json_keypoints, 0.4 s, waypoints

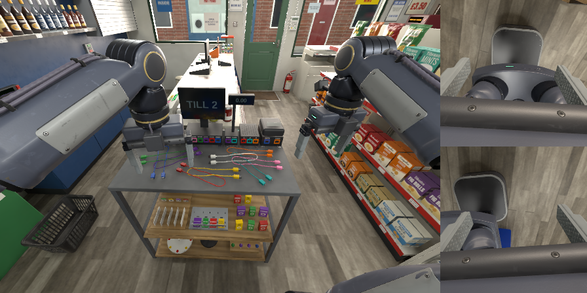R 351 -342 1236, 0 0 -100, 0 -100 0, 110. L 373 58 1236, 0 0 -100, 0 -100 0, 110. Base. Head -11 38. Camera 57 -17 1525, 77 -15 -62, -19 -98 0
{"right": {"points": [351.6, -341.7, 1356.1, 351.5, -276.6, 1236.2, 351.5, -406.6, 1236.0]}, "left": {"points": [373.2, 57.8, 1356.4, 373.1, -7.1, 1236.3, 373.1, 122.9, 1236.4]}, "base": [0.0, 0.0, 0.000], "head": [-0.187, 0.664]}

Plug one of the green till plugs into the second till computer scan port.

{"right": {"points": [348.3, -341.4, 1357.3, 348.1, -276.3, 1237.3, 348.1, -406.3, 1237.2]}, "left": {"points": [369.9, 58.1, 1357.6, 369.7, -6.9, 1237.5, 369.7, 123.1, 1237.6]}, "base": [8.9, -0.9, -0.009]}
